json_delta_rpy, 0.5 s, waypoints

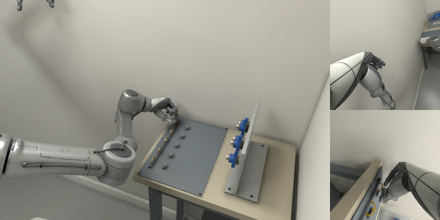R 788 -71 30, 50 -67 -55, 81 59 0, 0, tips 18 40 121, 19 61 121, 7 47 73, -11 45 65. L 396 405 451, 0 0 -100, -100 0 0, 104, tips 9 10 133, 25 -112 135, 6 -113 135, -11 -113 131. Base. Camera 280 -862 758, 40 71 -58, 87 -49 0

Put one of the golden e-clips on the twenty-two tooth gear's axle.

{"right": {"position": {"x": 0.0, "y": -0.4, "z": 0.1}, "grip": 0.06, "thumb": {"thumb_x": -0.6, "thumb_y": -6.3, "thumb_z": 1.0}, "index": {"index_x": -0.9, "index_y": 6.6, "index_z": 2.2}, "middle": {"middle_x": -1.0, "middle_y": -0.1, "middle_z": 6.6}, "ring": {"ring_x": 0.0, "ring_y": -1.0, "ring_z": 6.1}}, "left": {"position": {"x": 0.3, "y": 0.2, "z": -0.2}, "thumb": {"thumb_x": 0.0, "thumb_y": -0.1, "thumb_z": 0.0}}, "base": {"forward": 0.0, "left": -0.1, "turn_left": 0.0}}
